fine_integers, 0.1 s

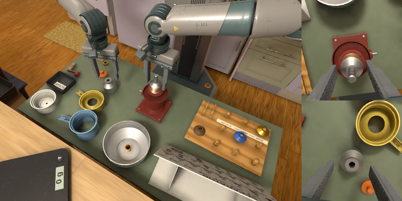R 562 -172 91, 0 0 -100, 35 -94 0, 76. L 540 61 160, 0 0 -100, 1 -100 0, 63. Base. Camera 970 275 716, -51 -28 -82, -50 87 2
56211,-17247,9149,-30891,-5570,-21,7648,53954,6058,16024,31400,113,-21,6260,0,0,0

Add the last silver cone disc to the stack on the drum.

56220,-17237,9151,-30888,-5569,-17,7648,53970,6050,15969,31419,115,-23,6492,0,8,-2
